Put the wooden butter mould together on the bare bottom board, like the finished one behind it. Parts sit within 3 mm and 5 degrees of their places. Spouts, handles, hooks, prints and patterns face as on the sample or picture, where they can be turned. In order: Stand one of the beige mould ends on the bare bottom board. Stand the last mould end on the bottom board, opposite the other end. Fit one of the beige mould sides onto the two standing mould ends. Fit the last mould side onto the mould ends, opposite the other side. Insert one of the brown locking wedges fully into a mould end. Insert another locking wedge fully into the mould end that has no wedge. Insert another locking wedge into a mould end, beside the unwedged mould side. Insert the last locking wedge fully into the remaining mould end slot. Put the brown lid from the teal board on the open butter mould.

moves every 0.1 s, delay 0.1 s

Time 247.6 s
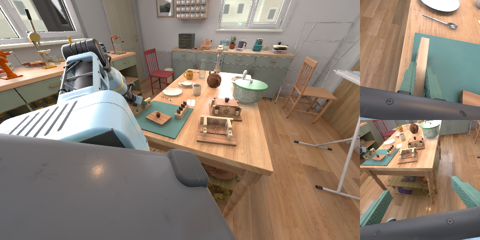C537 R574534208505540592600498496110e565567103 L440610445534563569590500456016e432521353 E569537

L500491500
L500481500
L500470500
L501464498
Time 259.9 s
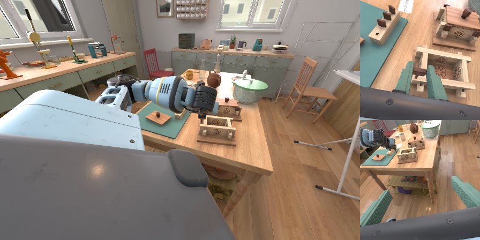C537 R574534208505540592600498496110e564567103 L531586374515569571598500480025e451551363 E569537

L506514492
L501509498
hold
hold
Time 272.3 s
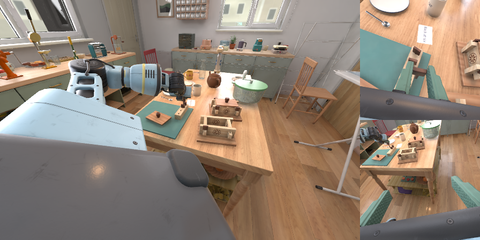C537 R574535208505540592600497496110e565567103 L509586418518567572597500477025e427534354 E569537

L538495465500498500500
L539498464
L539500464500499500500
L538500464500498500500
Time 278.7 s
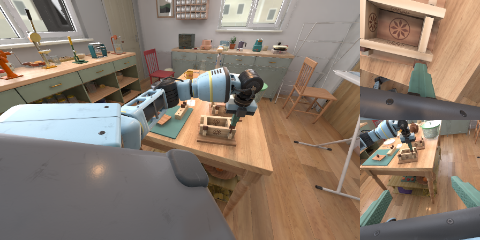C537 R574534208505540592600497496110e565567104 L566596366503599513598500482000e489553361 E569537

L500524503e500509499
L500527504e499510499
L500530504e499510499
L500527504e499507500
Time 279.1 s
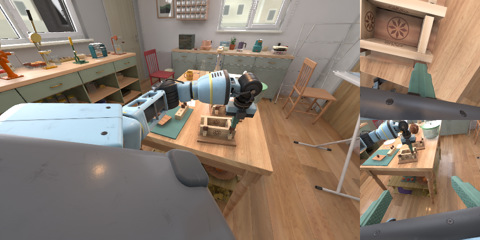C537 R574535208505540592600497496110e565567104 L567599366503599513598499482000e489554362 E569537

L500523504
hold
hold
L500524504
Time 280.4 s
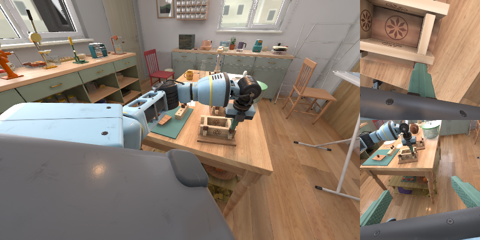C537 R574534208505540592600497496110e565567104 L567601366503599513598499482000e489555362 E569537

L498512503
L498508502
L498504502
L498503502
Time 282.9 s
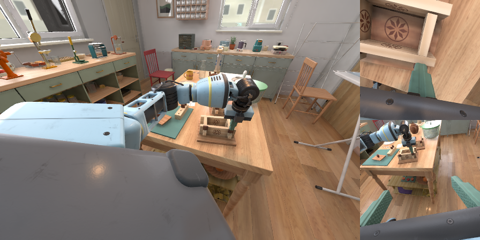C537 R574534208505540592600497496110e565567104 L566603367503599513598499482000e488556362 E569537

L499517504
L499513503
L499508503
L499505502
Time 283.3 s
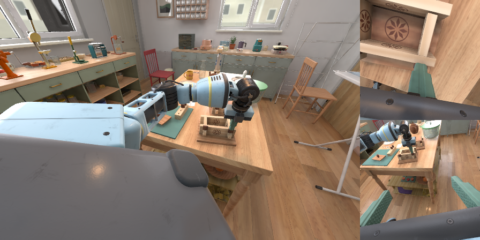C537 R574534208505540592600497496110e565567103 L566603367502599513598500482000e488555361 E569537

L499503502
L499502502
L499501502
L500500502
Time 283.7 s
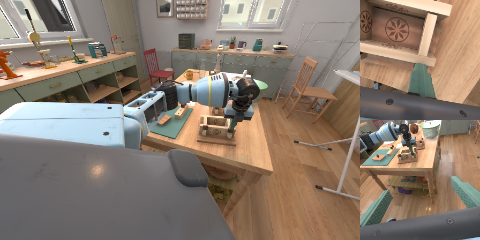C537 R574534208505540592600498496110e565567103 L565602367502599513598500482000e487555361 E569537

L500499502
L500499501
hold
L500499500
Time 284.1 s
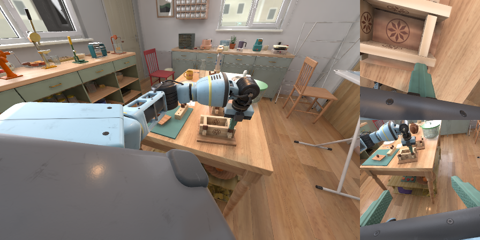C537 R574534208505540592600497496110e565567103 L565602367502599513598500482000e488555361 E569537

hold
hold
L500493500
L498486502501500500538
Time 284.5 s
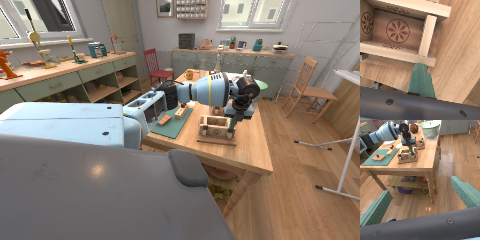C537 R574534208505540592600497496110e565567103 L565601367502599513598501482000e488555361 E569537

L488486514504501499500
L477490527508502498500
L470495536510502498500
L467498539511502498500
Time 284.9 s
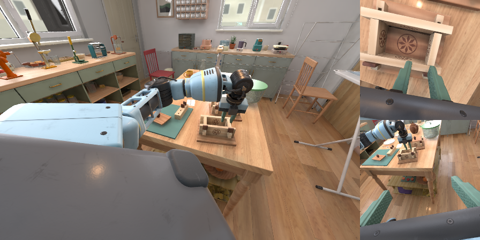C537 R574534208505540592600498496110e565567103 L559596375504598521598500480037e482553362 E569537

L466500540511502498500
L466500539511503497500
L467500539512503497500
L467500539512502497500
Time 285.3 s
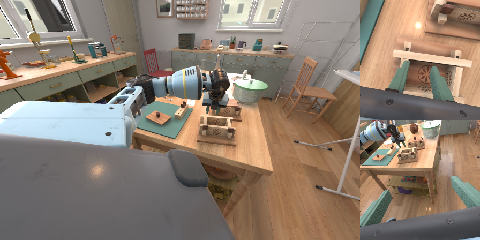C537 R574534208505540592600498496110e564567103 L544596393509592537597500477038e464551364 E569537

L467501539512502497500
L467501540511502497500
L466500540511502497500
L467500539512502497500
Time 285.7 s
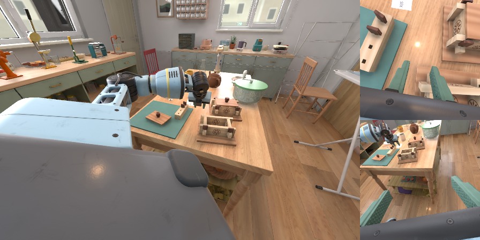C537 R574534208505540592600498496110e565567103 L529596410515584552596500473038e448548363 E569537

L467501538512503497500
L467502537511503497500
L469503535510502497500e478494492
L474504530509502497500e484497494
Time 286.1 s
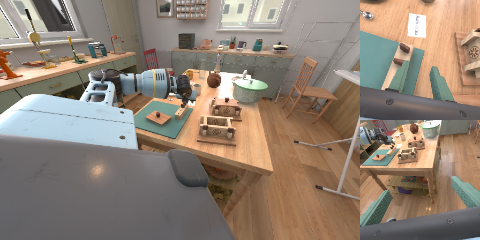C537 R574534208505540592600497496110e565567103 L514596427520573565595500470038e436544359 E569537

L483506521506501498500e491498496
L490507512503500498500e495499498
L495506505502500499500
L499501501501500500500
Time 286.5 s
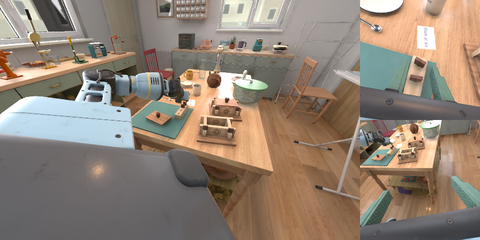C537 R574535208505540592600498496110e564567103 L508599435524567570595500468038e431543357 E569537

hold
hold
L501508500
L501515500
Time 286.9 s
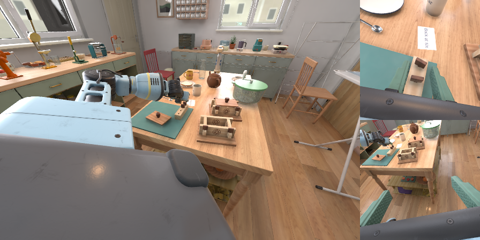C537 R574535208505540592600498496110e564567103 L508600435524567571595500468038e431543357 E569537

L500516501
L500513501
L500508500
hold
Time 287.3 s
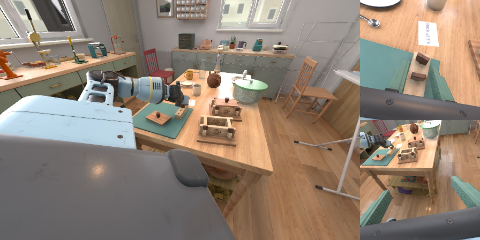C537 R574535208505540592600498496110e564567103 L508606435524567571595500468038e433544358 E569537

hold
L500500500500500500462
hold
hold
hold
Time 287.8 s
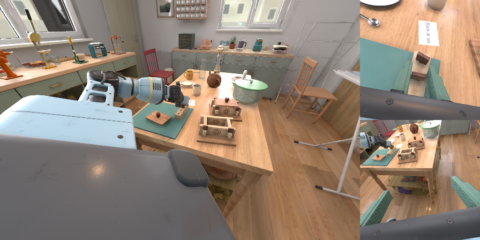C537 R574535208505540592600498496110e564567103 L508606435524567571595500468026e433544358 E569537

hold
hold
L500492500
L500483500
L500473499
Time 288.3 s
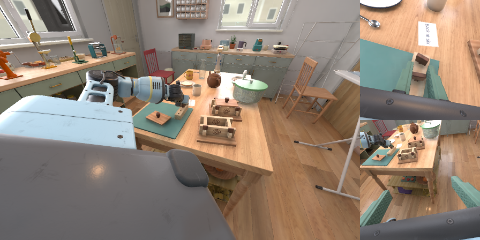C537 R574535208505540592600498496110e564567103 L508604435524567571595500468025e433544358 E569537

L503467496
L515472486500498500500
L529482474500496500500
L537489468500495500500
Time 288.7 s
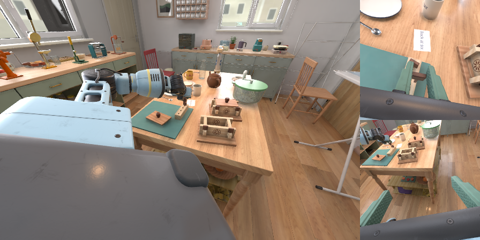C537 R574535208505540592600497496110e565567103 L512592431522567571595500470025e431543357 E569537

L538492467500494500500
L537494467500494500500
L536497467500495500500
L534501470500496500500
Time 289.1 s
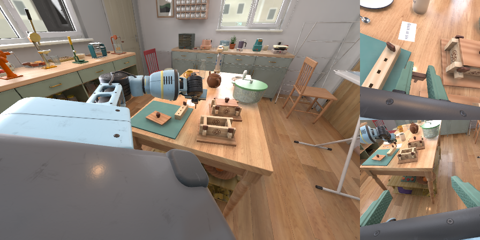C537 R574535208505540592600498496110e564567103 L529589416516567573598500478025e442546361 E569537

L530505474500496500500
L520510482
L510512491500499500500
L503508497
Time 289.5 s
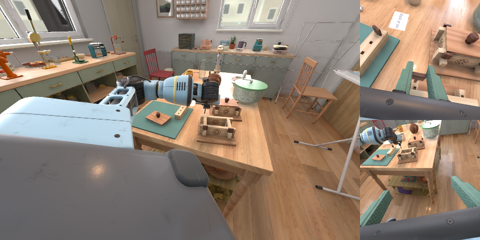C537 R574535208505540592600498496110e564567103 L540591406513567573598500483025e455551364 E569537

hold
hold
L499502496499500500500
L498505491498500500500
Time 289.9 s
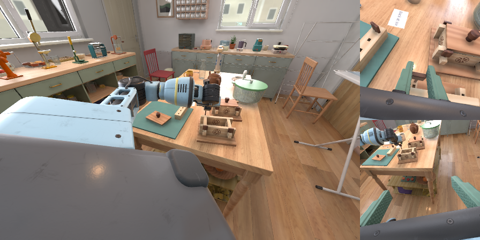C537 R574535208505540592600498496110e564567103 L540593406513567573599500483025e456552364 E569537

L499506493
L500506497499500500500
L500507500498500500500
L500507501497500501500
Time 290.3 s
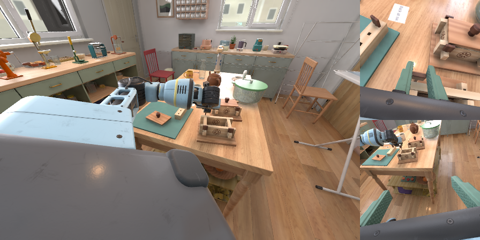C537 R574535208505540592600498496110e564567103 L540595403513568572599500483025e456552364 E569537

L500509501
L500511501498500501500
L500511501
hold
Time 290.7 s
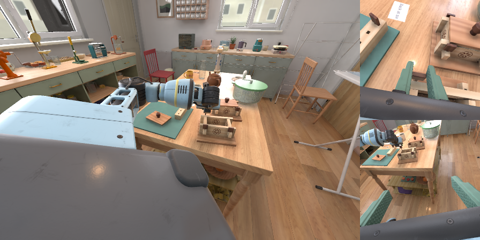C537 R574535208505540592600497496110e565567103 L540596404512570571599499483025e456552364 E569537

hold
L500506500
L500502500
L500501499500500500500
L500500498502500500500
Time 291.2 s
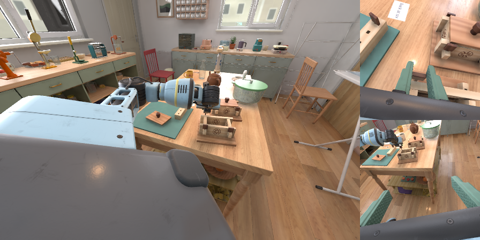C537 R574535208505540592600498496110e564567103 L540596404512570570599500483025e456552364 E569537

L500499497503500500500e499495501
L500499497503500500510e499497500
L500500498501500499509
hold
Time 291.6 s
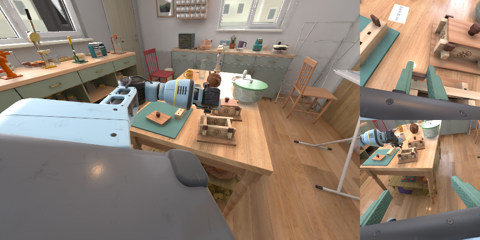C537 R574534208505540592600498496110e565567103 L540596402513567573599500483025e456552364 E569537

L500500500500500500500
hold
hold
hold
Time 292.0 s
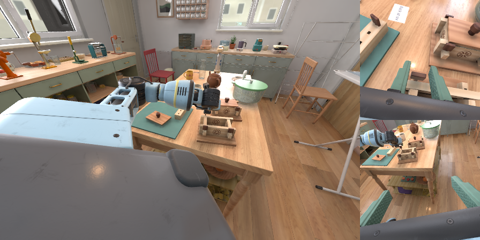C537 R574535208505540592600498496110e564567103 L540596402513567573599500483034e456552364 E569537

hold
L500492500
L499485500499500500500
L499487500494500501500
L500493499488500503466
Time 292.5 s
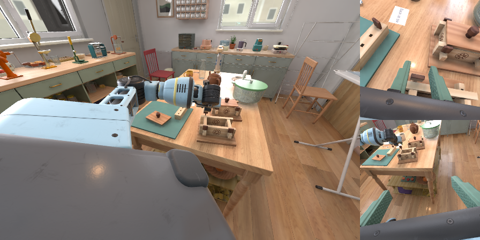C537 R574535208505540592600498496110e564567103 L539592402513568572599500483034e456551364 E569537

L500497499484500503500
L500499499483500503500
L500500498482500503500
L500502498482500503500
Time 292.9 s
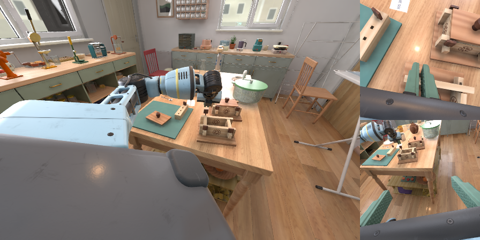C537 R574535208505540592600497496110e564567103 L539591402509584554599500483000e457550364 E569537

L499503498483500503500
L500502498483500503500
L500501498483500503500
L499501498483500503500
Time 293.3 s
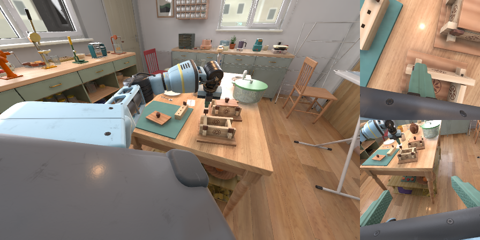C537 R574535208505540592600498496110e564567103 L539592401505595529599500483000e462550364 E569537

L499501498483500503500
L500501498484500503500
L500502498488500502500e514496500
L500504498492500501500
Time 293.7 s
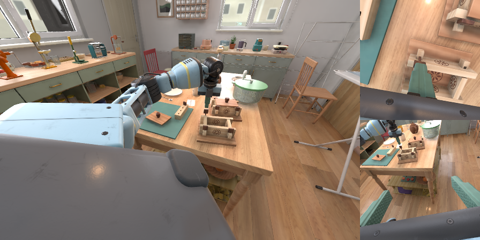C537 R574535208505540592600498496110e564567103 L539592400501600505599500483000e470550364 E569537

L500506500496500500500
L499510501
L500511502
L500510503
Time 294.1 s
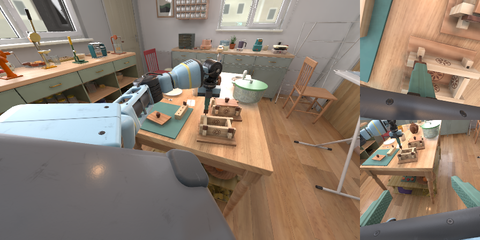C537 R574535208505540592600498496110e564567103 L539595400500600500599499483000e472550364 E569537

L501513502500500501500
L501517502
L501521501
L500525501
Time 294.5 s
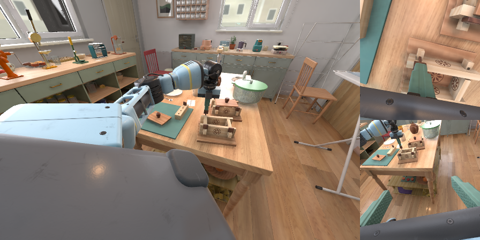C537 R574535208505540592600497496110e565567104 L540596402501600500599499483000e473551365 E569537

L500528501
L501529502
L501526501
hold
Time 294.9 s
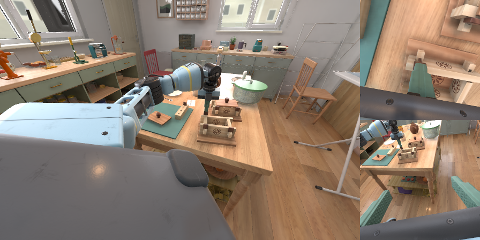C537 R574535208505540592600497496110e565567104 L540598402501600500599499483000e473551365 E569537

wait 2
L500521500
L500517500
L500513500
L499509499
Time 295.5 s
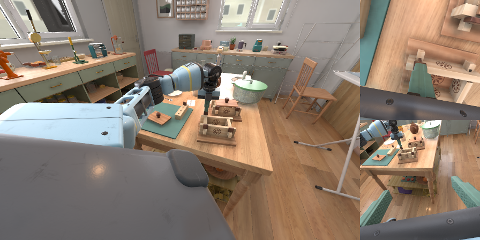C537 R574535208505540592600497496110e565567104 L540598402501600500599499483000e473551365 E569537

L499506499
L499503499
L499502499
L499501499
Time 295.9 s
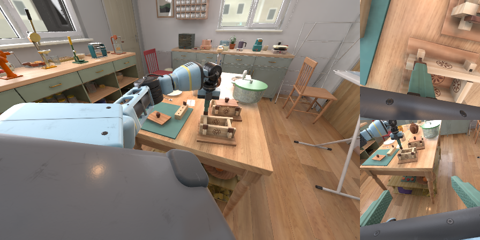C537 R574534208505540592600498496110e564567103 L539598401500600500599500483000e472551364 E569537

L499500499
hold
L500499500
L500498499
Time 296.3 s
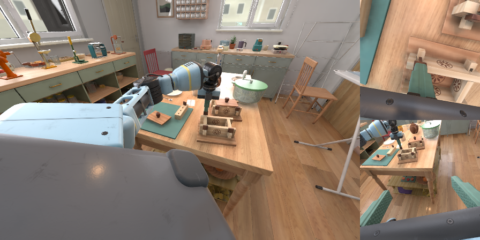C537 R574534208505540592600497496110e564567103 L539598400500600500599500483000e472551364 E569537

hold
hold
hold
L500503503
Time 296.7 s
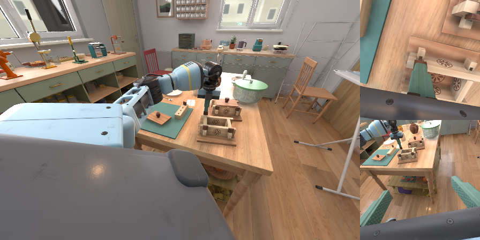C537 R574534208505540592600497496110e564567103 L539597400500600500599500483000e471551364 E569537

L501506505
L501510504
L500513502
L500518500
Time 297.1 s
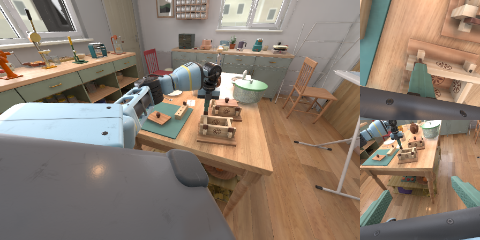C537 R574535208505540592600497496110e565567103 L539598402501600500599499483000e473551364 E569537

L500522500
L500527500
L500530500
L500527500
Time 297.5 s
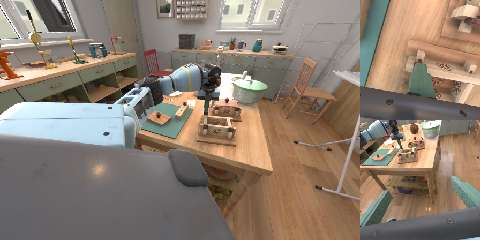C537 R574535208505540592600497496110e565567104 L540600402501600500599499483000e473552365 E569537

hold
hold
hold
L500523499
L500525499
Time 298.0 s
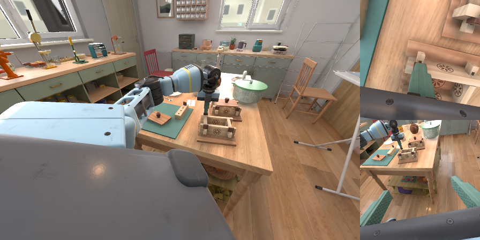C537 R574535208505540592600497496110e565567104 L540601402501600500599499483000e473552365 E569537

L500525499
L500524499
L500523499
hold
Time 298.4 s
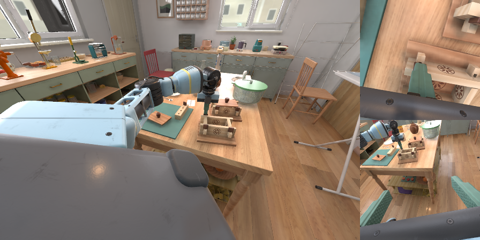C537 R574535208505540592600497496110e565567104 L540603402501600500599499483000e473553365 E569537

hold
L500517499
L500513499
L500509499
L500506499
L500504499
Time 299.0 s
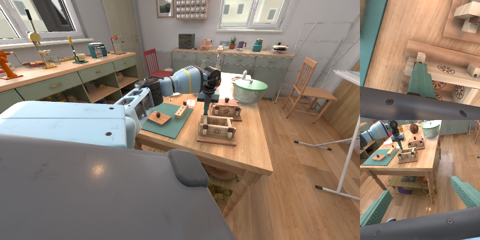C537 R574534208505540592600497496110e565567103 L539603401500600500599500483000e472553364 E569537

L500502499
L500501499
L500501499
L499500499
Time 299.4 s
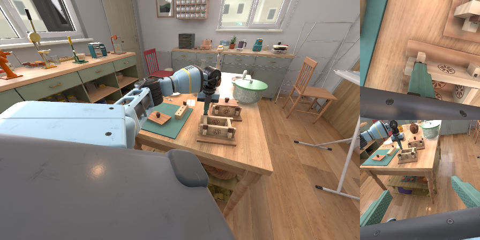C537 R574534208505540592600498496110e564567103 L539603401500600500599500483000e472553364 E569537

L499499499
L500498499
L500498499
L500499499
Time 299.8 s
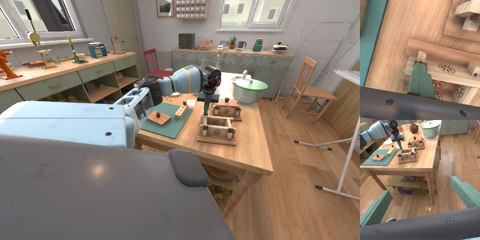C537 R574534208505540592600497496110e564567103 L539602400500600500599500483000e472552364 E569537

hold
hold
L500492500
L498484502501501500538
